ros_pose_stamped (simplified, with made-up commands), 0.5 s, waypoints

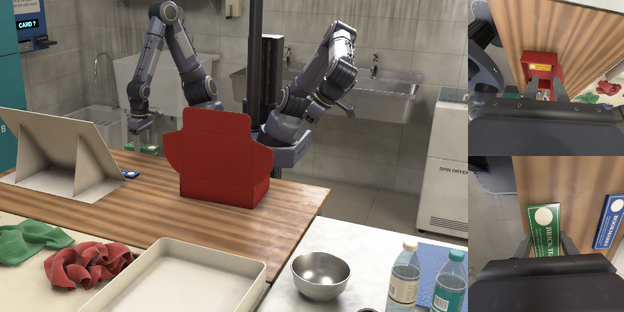R 319 -328 57, -1 0 -100, 100 6 -1, 55. L 475 342 254, 2 -49 -87, 100 5 0, 30. Base. Camera 1903 727 751, -86 -36 -36, -39 92 2
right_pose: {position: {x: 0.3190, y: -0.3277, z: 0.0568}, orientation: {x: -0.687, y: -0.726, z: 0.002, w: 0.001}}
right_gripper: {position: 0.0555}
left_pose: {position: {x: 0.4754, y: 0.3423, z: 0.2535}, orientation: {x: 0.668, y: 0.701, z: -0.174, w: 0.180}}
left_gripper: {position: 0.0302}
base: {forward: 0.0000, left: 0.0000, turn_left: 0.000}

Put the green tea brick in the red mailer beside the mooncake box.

right_pose: {position: {x: 0.3249, y: -0.3189, z: 0.1051}, orientation: {x: -0.669, y: -0.743, z: 0.002, w: 0.001}}
right_gripper: {position: 0.0505}
left_pose: {position: {x: 0.4753, y: 0.3421, z: 0.2537}, orientation: {x: 0.668, y: 0.701, z: -0.174, w: 0.180}}
base: {forward: 0.0000, left: -0.0001, turn_left: 0.000}
